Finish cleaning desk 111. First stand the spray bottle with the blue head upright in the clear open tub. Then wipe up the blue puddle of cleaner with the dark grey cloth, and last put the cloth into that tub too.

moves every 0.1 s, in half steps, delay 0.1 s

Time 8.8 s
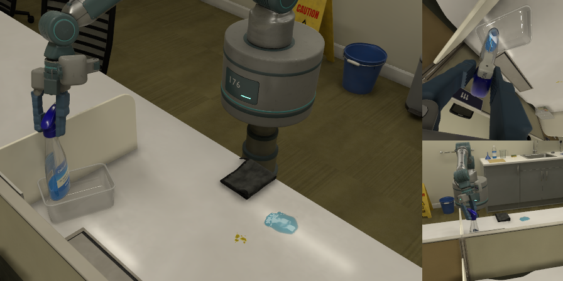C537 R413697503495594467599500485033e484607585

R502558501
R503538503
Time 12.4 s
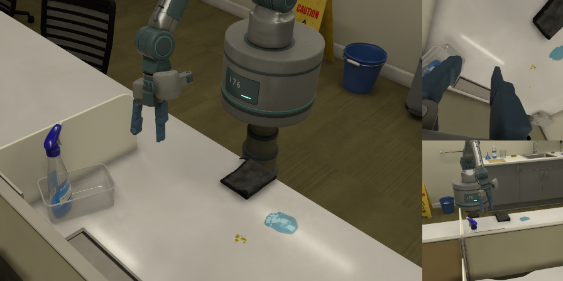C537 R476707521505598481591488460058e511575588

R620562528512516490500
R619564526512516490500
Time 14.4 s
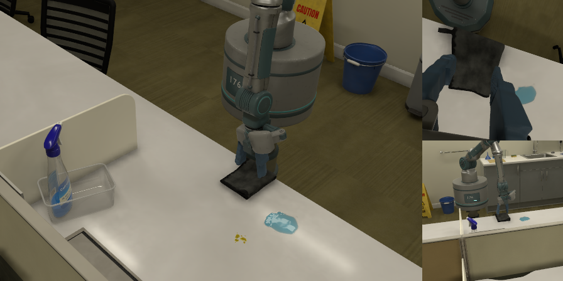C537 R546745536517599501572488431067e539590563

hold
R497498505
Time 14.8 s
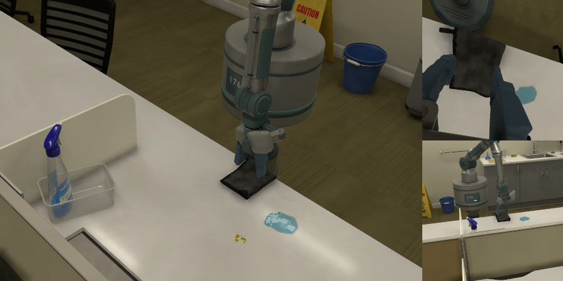C537 R545745537517599501572488431067e539590563

R501508502
R500520500
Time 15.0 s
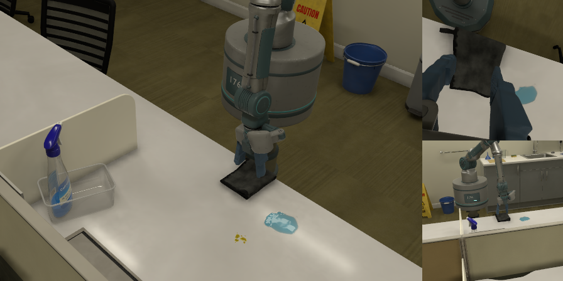C537 R545746537517599501572488431067e539591563

R498532501
R498536501498500499500
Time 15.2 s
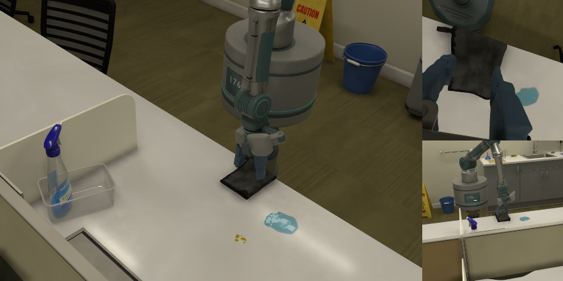C537 R545749536517599501572488431067e538594561

R499530502
R499520502
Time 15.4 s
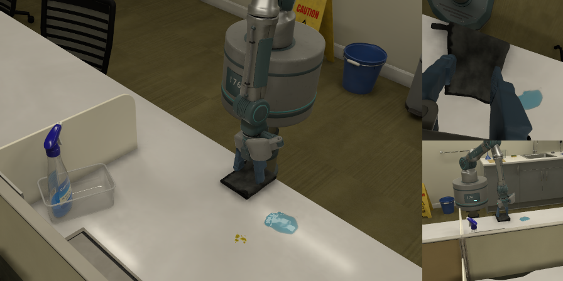C537 R545753536518598500571488431067e538597559

hold
R501502502
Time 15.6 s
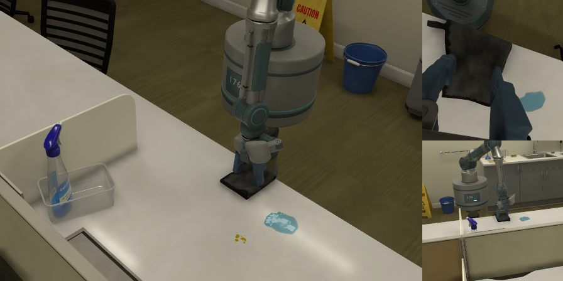C537 R545754536517599500571488431067e538598559

hold
hold
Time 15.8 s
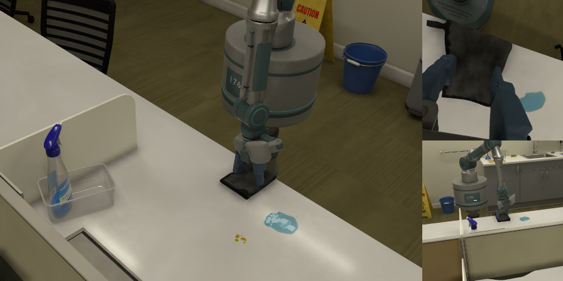C537 R545754536517599500571488431067e538598559

hold
R499500502499498498486
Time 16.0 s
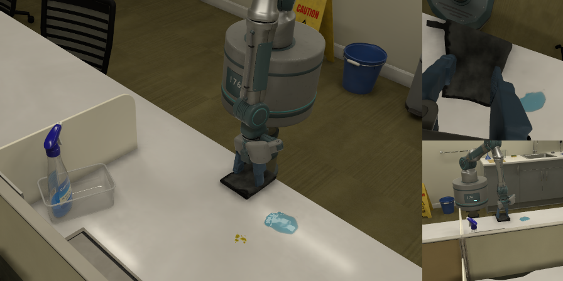C537 R545754536517599500571488431067e538598559

R497500505499498498472
R495500506
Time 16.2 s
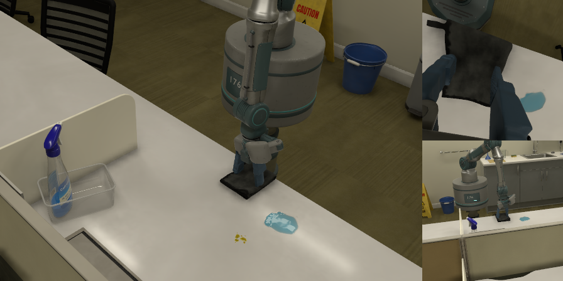C537 R545754536517599501572488432067e538598559

R496500507499500498460
R497502505499500498473
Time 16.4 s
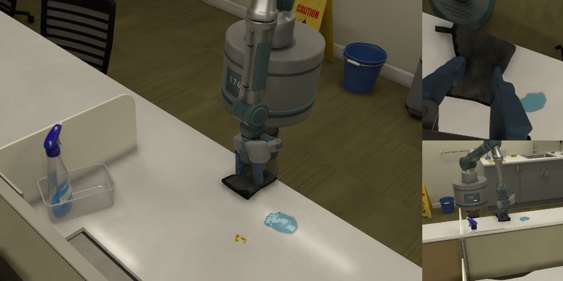C537 R544754537517599501572488432027e537598559

R497500505499500498483
R496498507
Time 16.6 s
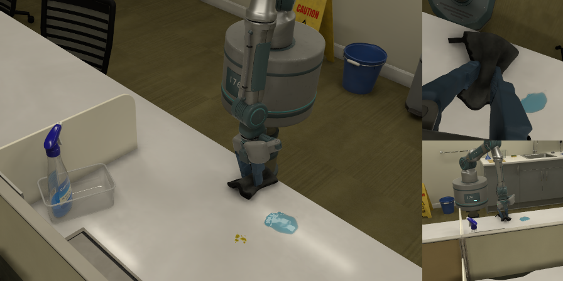C537 R544754537517599501572488432016e537598559

R494500508500500500484
R494500508
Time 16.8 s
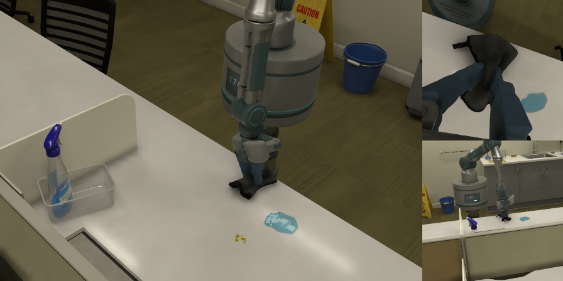C537 R543754538517598501572488432015e536598559

hold
hold
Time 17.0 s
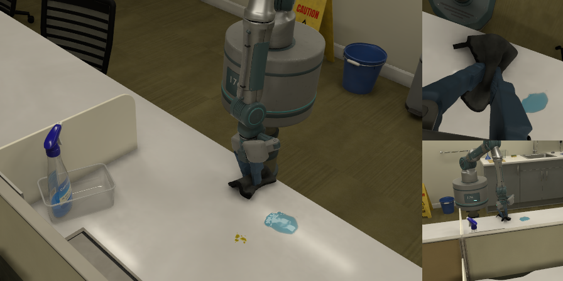C537 R543754538517598501572488432015e536598559

R499498504
R500488500498502501500
